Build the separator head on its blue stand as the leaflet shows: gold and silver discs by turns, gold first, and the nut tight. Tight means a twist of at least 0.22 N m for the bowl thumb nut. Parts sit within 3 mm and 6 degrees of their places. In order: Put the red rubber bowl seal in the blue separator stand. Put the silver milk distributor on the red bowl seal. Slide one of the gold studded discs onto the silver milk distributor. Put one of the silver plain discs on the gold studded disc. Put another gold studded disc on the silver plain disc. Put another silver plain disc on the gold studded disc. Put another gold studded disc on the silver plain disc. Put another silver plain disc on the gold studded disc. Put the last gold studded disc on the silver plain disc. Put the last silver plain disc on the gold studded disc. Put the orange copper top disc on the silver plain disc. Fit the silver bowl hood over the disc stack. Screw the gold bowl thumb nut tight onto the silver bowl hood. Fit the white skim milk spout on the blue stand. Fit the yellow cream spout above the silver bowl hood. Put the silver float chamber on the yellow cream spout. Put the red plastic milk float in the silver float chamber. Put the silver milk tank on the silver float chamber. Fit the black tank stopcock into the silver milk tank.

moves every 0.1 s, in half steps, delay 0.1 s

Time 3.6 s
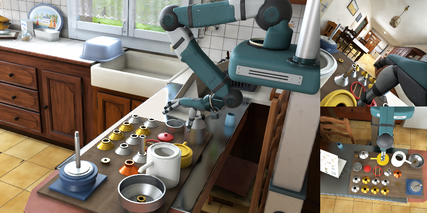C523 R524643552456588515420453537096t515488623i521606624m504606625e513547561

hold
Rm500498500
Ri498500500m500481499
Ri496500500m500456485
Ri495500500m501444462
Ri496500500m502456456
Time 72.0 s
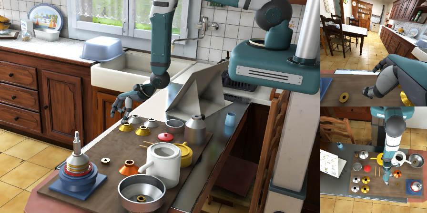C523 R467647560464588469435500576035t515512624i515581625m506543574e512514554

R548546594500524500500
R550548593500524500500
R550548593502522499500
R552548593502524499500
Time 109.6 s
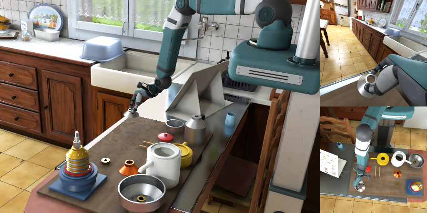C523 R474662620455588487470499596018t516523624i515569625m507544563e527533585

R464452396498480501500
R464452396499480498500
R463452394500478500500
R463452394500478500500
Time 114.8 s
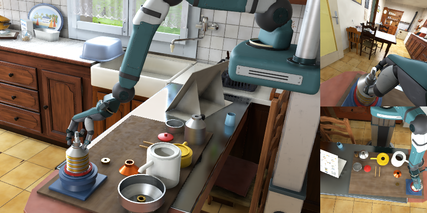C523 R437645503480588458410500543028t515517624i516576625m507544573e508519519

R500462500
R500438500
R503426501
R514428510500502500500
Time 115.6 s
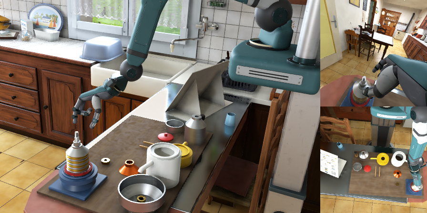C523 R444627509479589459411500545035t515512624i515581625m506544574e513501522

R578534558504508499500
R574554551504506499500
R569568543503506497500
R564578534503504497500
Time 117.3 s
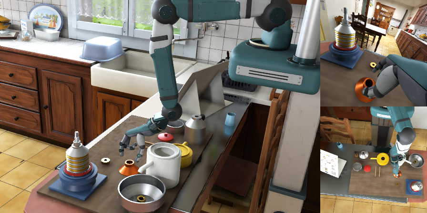C523 R480670527479591466415500552035t515512624i515581625m506544574e506536534

R500532500t500506500
R500530500t500504500i500495500
R500518500t500503500i500495500
Rt500503500i500495500
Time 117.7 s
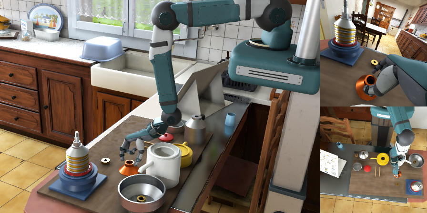C523 R480676527479591466415500552026t515518624i516576625m506544574e507542534

Rt500503500i500495500
R501500502t500504500i500495500
Ri499495500
Rt499504500i499495500
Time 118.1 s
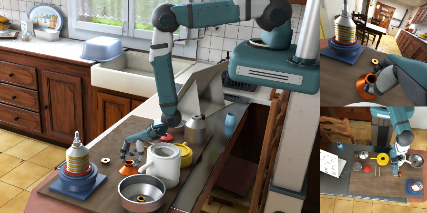C523 R480677527479591466415500552020t516521624i516570626m506544574e507543534

Rt500503499i500497499
Rt500508499i501492498m501500498
Rt501512497i502487496m501500497
hold
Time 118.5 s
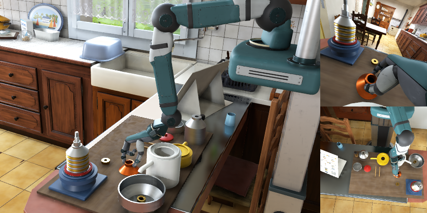C523 R480677527479591466415500552018t515522624i515569625m506544574e507543534

Rt501514497i502487497m500500497
Rm500500497
R500498500m500500497
R500490500m500500497
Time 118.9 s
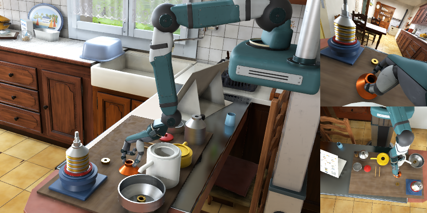C523 R480677527479591466415500552017t515523624i516568625m507544570e507543534

R498478501
R495456497t501513497m500500497
R489434493
R477414487499496498500m500500497
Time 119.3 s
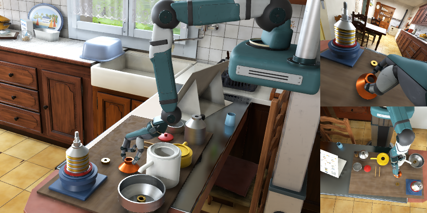C523 R479672527479591466415500552017t515524624i516568625m507544567e506538534

R466404480499494498500
R458400474500494500500
R453400473500494500500m500501499
R450402470500494500500
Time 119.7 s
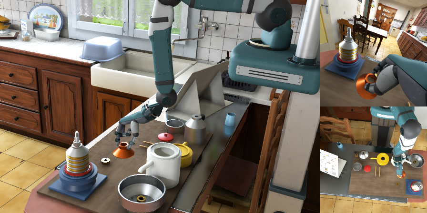C523 R472651523480591465413500549017t516524624i516568625m507544564e508514530

R447406467500492500500
R442410464500492500500
R437416462500492500500
R427424459500492500500
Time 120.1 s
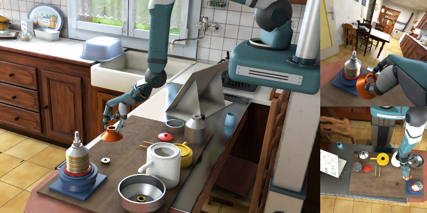C523 R463635518482591464411500545018t516524624i516568625m507545563e512501527

R422438454500492500500
R416460450500492500500
R417482452500492500500
R432498461500494500500
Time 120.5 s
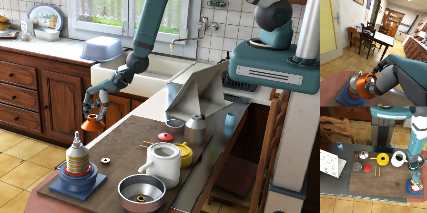C523 R447622509484591463408500540018t516524624i516568625m507545563e516494523

R453506473500496500500
R477506487
hold
hold
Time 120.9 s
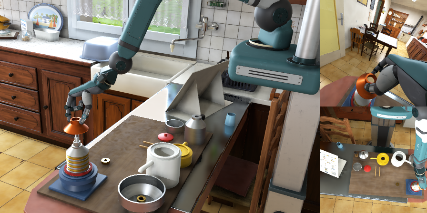C523 R437622503486592462407501537018t516524624i516568625m507545563e514498520

hold
hold
R502516499
R504534499
R504556499
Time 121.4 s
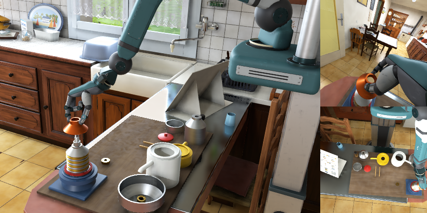C523 R437623503486591462407500537018t516524624i516568625m507545563e514499520

R500566500
R501568502
R501556502
R503540501
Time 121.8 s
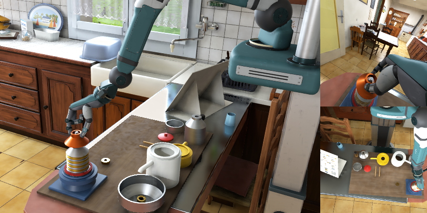C523 R437637502486592462407501537018t516524624i516568625m507545563e509512519

R503526501
R500512500
hold
hold
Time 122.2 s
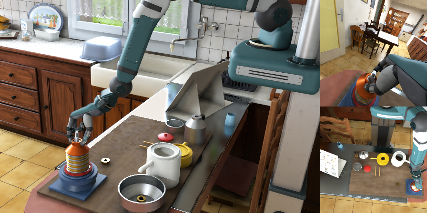C523 R437642502486591462407501537018t516524624i516568625m507545563e509515519

hold
Rt500506499i500493499
Rt499500500i500499500
Rt500498500i500502500
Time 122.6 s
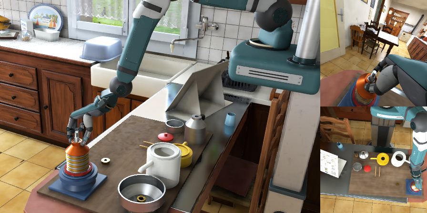C523 R437642502486591462407500537018t515523624i515569626m507545563e509515519

R500500500t500496500i501504500
Rt500494500i500507500m500499503
Rm500500506
Rt500498500m500498507
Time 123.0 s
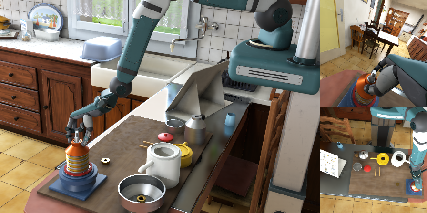C523 R437642502486591462407500537025t515519624i516574626m507544564e508515519

Rm500499507
Rm500500505
hold
Rm499501502
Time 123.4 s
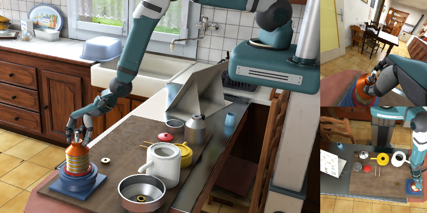C523 R437642502486591462407500537027t515518624i516576626m507543572e508515519

hold
hold
R500482500t500488500i499511500
R501462502t500476500i499523500
R501438504t501474500i500525499
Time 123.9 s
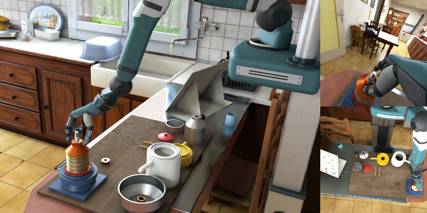C523 R437640502486591462407500537035t515513624i515581626m506544574e509514519

R508424506t500481499i500519498
R528430520500504500500t500490498
R550450538500506500500
R569474555502508499500
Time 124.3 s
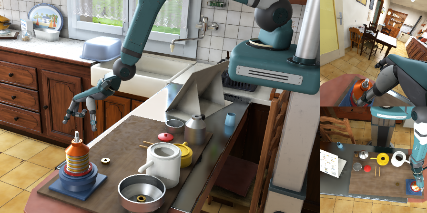C523 R441627505485591462408500538070t515489623i515604624m506544574e513502521

R578492565504506499500
R585506567507506496500
R585514567509504495500
R583520567511502494500
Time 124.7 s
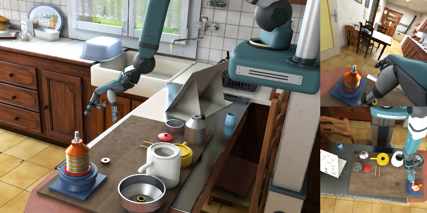C523 R457625518484593466409500542071t515488623i515604624m506544574e516493527

R583522567511504494500
R583524567510504492500
R583524567510506492500
R582524570511506494500
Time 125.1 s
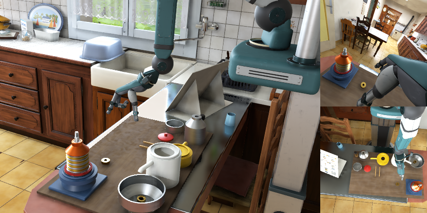C523 R474630532487596473410500544071t515488623i515604624m506544574e516493534

R582524570511506494500
R584524569511508494500
R584526569511510494500
R584524569511510494500
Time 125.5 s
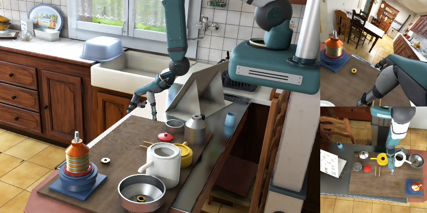C523 R491635546489598481413500549071t515488623i515604624m506544574e516496545

R582524570510512492500
R582524570510514492500
R585526571510514492500
R585526571510516492500
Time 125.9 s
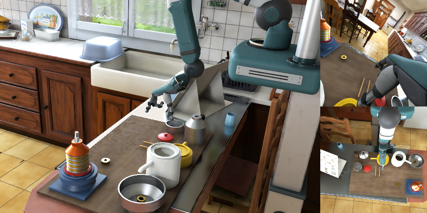C523 R508640560492599488417500556071t515488623i515604624m506544574e518501559

R586526570510518492500
R586526569510520492500
R584528569510520492500
R585528571508522491500
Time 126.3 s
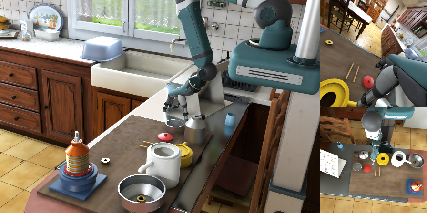C523 R525645573496600495425500566071t515488623i515604624m506544574e524509576

R584526569508524491500
R581526566504528494500
R574524560503532497500
R561520550502528499500
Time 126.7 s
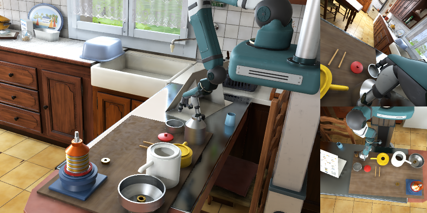C523 R541651587500600499438501579071t515488623i515604624m506544574e537516593

R543514534502520499500
R523508520
hold
R503500501
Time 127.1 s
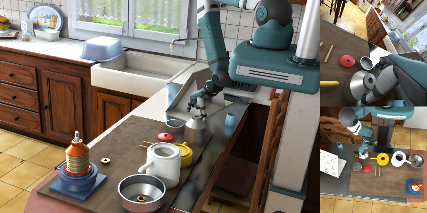C523 R548653593500600500448500585071t515488623i515604624m506544574e547520601

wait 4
Ri501502499m500500503
Ri503502500m500503520
Ri505502500m498523542
Ri505503499m498546545
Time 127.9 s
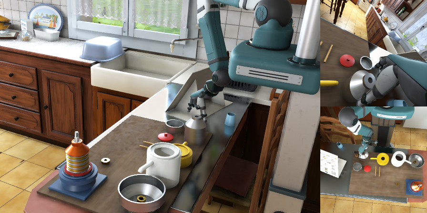C523 R548653593500600500448500585070t515488623i516603625m506543579e547520601

Rm499559531
Rm500539512
Ri501502499m501520501
Rm500508500
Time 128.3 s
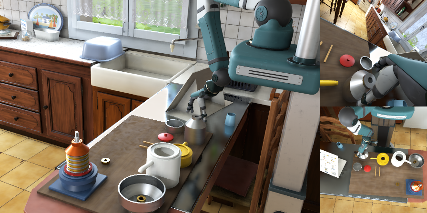C523 R548653593500600500448500585096t515488623i521602625m504598626e547520601

hold
hold
hold
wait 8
R500516500
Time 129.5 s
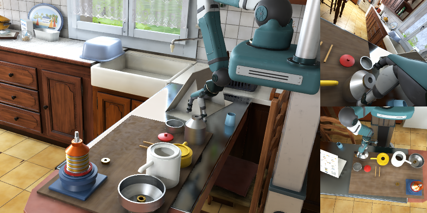C523 R548653593500600500448500585096t515488623i521601626m504606626e547520601

R500532500
R500548500
R499554498
R499550498
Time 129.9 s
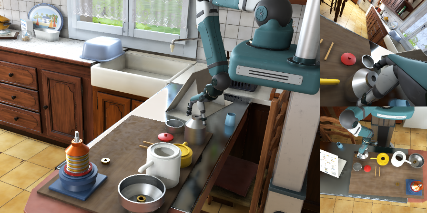C523 R548659593500600500448500585096t515488623i521601626m504606626e547526602

R500538500
R500520500
R502508499i500505498
hold
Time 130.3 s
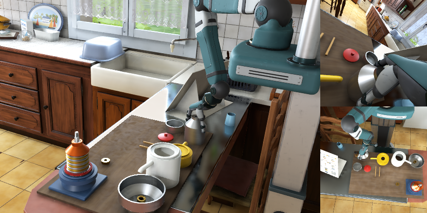C523 R548667593500600500448500585096t515488623i521602625m504606626e547534602

Ri500505498
hold
Ri500505498
Rt500514502i500501500m500492500
Rt500517501i500499500m500488499
Rt500516501
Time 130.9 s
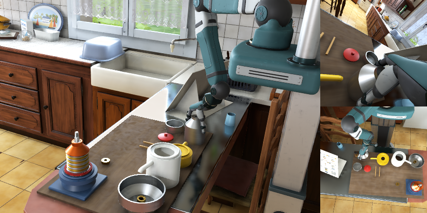C523 R548667593500600500448500585096t515490623i521605624m504605626e547535602

Rt500502501m500499500
Rt499509502i500493503m500495501
Rt500519502i500486504m500491501
Rt500526501i500484504m500489501
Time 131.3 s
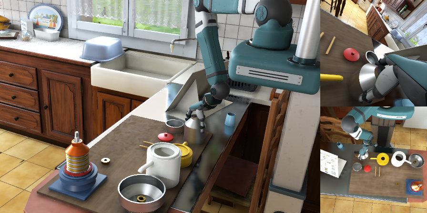C523 R548667593500600500448500585091t516497625i521604625m504602625e547534602

Rt500525500
Rm501489500
hold
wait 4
R500490500
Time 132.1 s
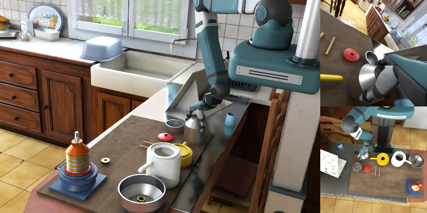C523 R548667593500600500448500585088t515499625i521603625m504601625e547535602

R497478499
R492454496500496500500
R485434488500492500500
R469418476500486500500
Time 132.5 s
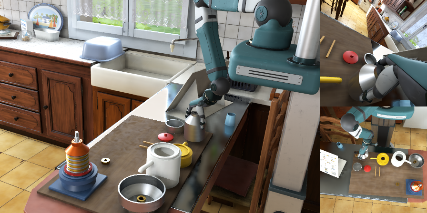C523 R547661592500600500446500584088t515498625i522603625m504601625e546530602

R454416463500478500500
R439420450500472500500
R431430443500468500500
R424440436498464501500
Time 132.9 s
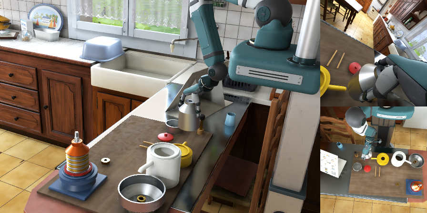C523 R538644584500600500434500575088t515498625i522603625m504601625e538513593

R421448433498464501500
R419454432498464501500
R416458431500464500500t502525500i498486503
R414462430500464500500
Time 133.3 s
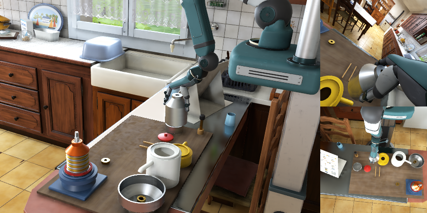C523 R522634571501600500417500556088t515498625i522603625m504601625e528498575

R413464428498466501500
R413462428498468501500
R415462427499470503500
R415462427499472503500
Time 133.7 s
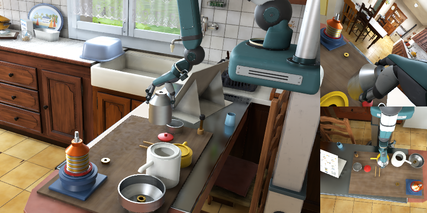C523 R505627558501600500406501535088t516498624i521603625m504601625e525488556

R415462427498474501500
R413462428500476500500
R415462429500476500500
R415464429501478502500
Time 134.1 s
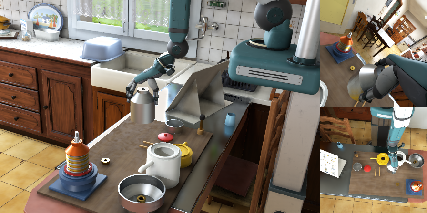C523 R486619542501600500401501515088t516498624i521603625m504601625e527479539

R415464427499480503500t500525500
R415466427498482501500
R415470427498484501500
R415476427498484501500
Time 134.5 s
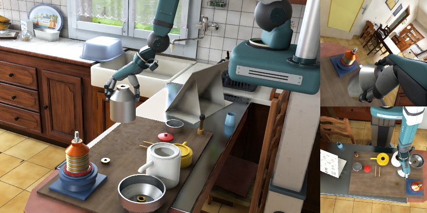C523 R471613530501600500400501503088t516498624i521603625m504601625e528477532

R415480427501484502500
R415486427501484502500
R415492427499486503500
R417502428498488501500
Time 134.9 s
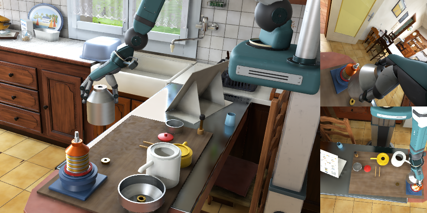C523 R453610515501600501400501492088t516498624i521603625m504601625e525479525

R423508433498490501500
R441510448498492501500
R461510464499494503500
R481506481
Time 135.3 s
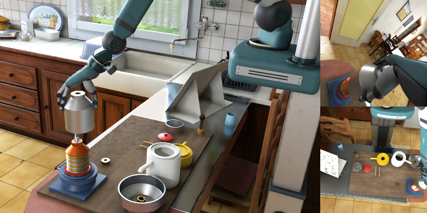C523 R439612503501600500401501485088t516498624i521603625m504601625e520488519

R494500494t499525501i499487503m501489501
hold
hold
R501516502500500500500
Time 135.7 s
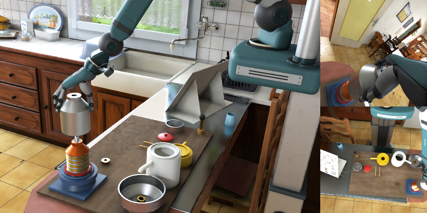C523 R438612501500600500401500485088t515498625i521603625m504601626e519490518

R499536503
R499558503
R500568500
R502574499
